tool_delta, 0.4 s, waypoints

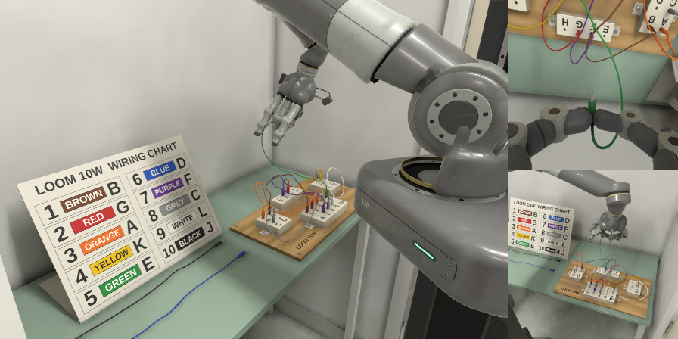R 88 304 1056, -32 94 11, -51 -7 -86, 1, tips 0 -14 158, 30 94 176, 0 10 161, -30 94 177. Base. Camera 562, 0 38 92, 100 -1 0

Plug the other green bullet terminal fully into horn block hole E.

R524528551520476540499t500511493i500500500m500483490r500501500
